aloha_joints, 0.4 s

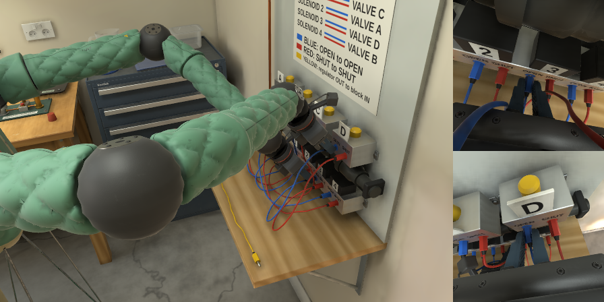R joints 110 41 -116 95 -111 51 -113, 971 -214 231, 64 6 -77, 0 -100 -8, 13. L joints 97 10 -116 80 59 -53 91, 971 -123 67, 63 -8 -77, 0 -100 10, 13. Torso joints 645. Base. Camera 519 -927 757, 20 82 -54, 96 -28 -7
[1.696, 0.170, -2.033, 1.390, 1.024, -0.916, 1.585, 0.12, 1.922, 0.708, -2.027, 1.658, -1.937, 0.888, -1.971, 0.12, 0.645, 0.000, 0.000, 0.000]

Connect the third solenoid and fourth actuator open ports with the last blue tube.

[1.687, 0.165, -2.031, 1.365, 1.015, -0.904, 1.577, 0.00, 1.917, 0.699, -2.032, 1.640, -1.947, 0.871, -1.969, 0.00, 0.646, 0.000, 0.000, 0.000]
